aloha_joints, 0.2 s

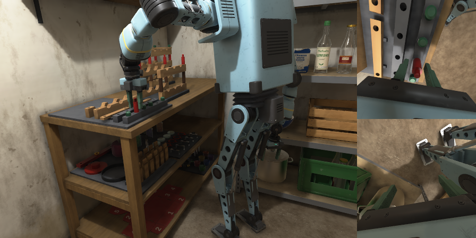R joints -10 17 -45 39 -162 8 -132, -26 -262 432, 6 13 -99, 31 94 14, 110. L joints 83 113 -107 121 78 -60 -55, 170 550 912, 0 0 -100, -91 -41 0, 41. Torso joints 517. Base. Camera -734 999 1172, 76 -57 -32, -61 -79 -4
[1.446, 1.969, -1.874, 2.112, 1.367, -1.055, -0.965, 0.37, -0.168, 0.299, -0.784, 0.686, -2.836, 0.135, -2.301, 1.00, 0.517, 0.000, 0.000, 0.000]

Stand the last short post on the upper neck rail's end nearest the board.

[1.446, 1.969, -1.874, 2.112, 1.367, -1.055, -0.964, 0.01, -0.168, 0.299, -0.784, 0.686, -2.836, 0.135, -2.301, 1.00, 0.517, 0.000, 0.000, 0.000]
